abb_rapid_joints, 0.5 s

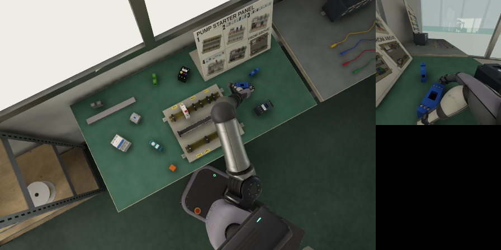R joints 119 39 -40 102 58 33 60, 221 -640 26, 34 -62 -71, -88 -48 0, 81, tips 13 -10 103, 20 89 104, 5 90 105, -8 34 55. Torso joints 805. Base. Camera 297 -139 1204, 7 -15 -99, -89 -45 0
MoveAbsJ [118.6,38.9,-40.2,101.9,58.5,33.1,60.4], vmax, fine, tool0;
g_MoveTo 80.6;
Set_thumb [12.7,-10.5,103.3];
Set_index [19.8,89.4,104.2];
Set_middle [5.3,89.7,104.8];
Set_ring [-8.3,33.8,55.1];
Set_torso [805.1];
Set_base [0.0,0.0,0.0];

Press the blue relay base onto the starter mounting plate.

MoveAbsJ [117.5,39.4,-39.2,101.2,58.8,33.4,60.3], vmax, fine, tool0;
g_MoveTo 80.0;
Set_thumb [12.7,-8.5,103.8];
Set_index [19.8,85.9,104.7];
Set_middle [5.2,87.2,104.8];
Set_ring [-8.3,33.9,54.8];
Set_base [-0.2,0.0,0.0];
